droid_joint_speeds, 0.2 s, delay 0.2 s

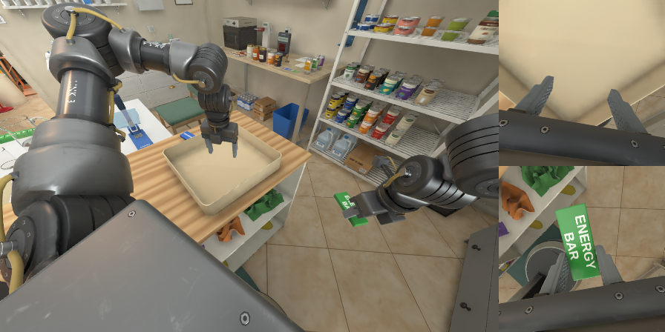R joints 113 18 -106 122 -63 2 -30, 464 -71 132, 18 18 -97, 71 -71 0, 39. L joints 128 52 -125 123 -77 13 -2, 444 382 145, 5 6 -100, 38 -92 -4, 80. Torso joints 689. Base. Head 34 46. Camera 118 44 546, 57 39 -72, 56 -83 0

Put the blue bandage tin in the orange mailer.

[0.00, 0.02, 0.00, 0.03, 0.00, -0.01, 0.00, 0.68, 0.00, 0.19, -0.21, -0.67, -0.07, -0.17, -0.07, 0.27, 0.002, 0.000, 0.000, 0.00, 0.00, 0.00]
